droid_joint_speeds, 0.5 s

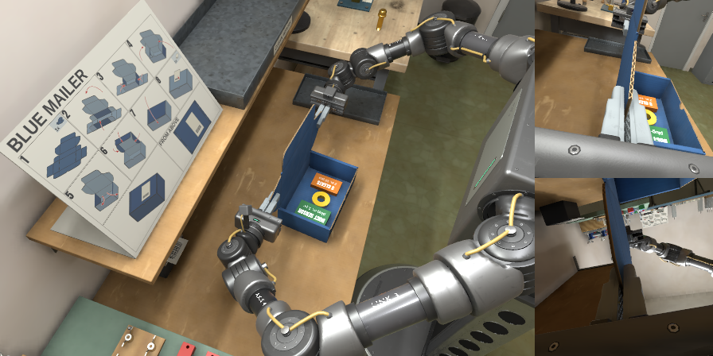R joints 68 41 -98 76 -4 55 58, 568 -129 178, -6 99 -14, -100 -7 0, 2. L joints 65 51 -99 85 2 48 60, 548 179 178, 7 -99 -13, -100 -7 0, 3. Torso joints 771. Base. Camera 269 705 1073, 29 -52 -80, -87 -50 0

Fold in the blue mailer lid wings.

[-0.16, 0.18, 0.14, 0.39, 0.12, -0.52, 0.06, 1.00, -0.14, 0.15, 0.08, 0.35, 0.15, -0.50, 0.03, 1.00, 0.000, 0.000, 0.000, 0.000]
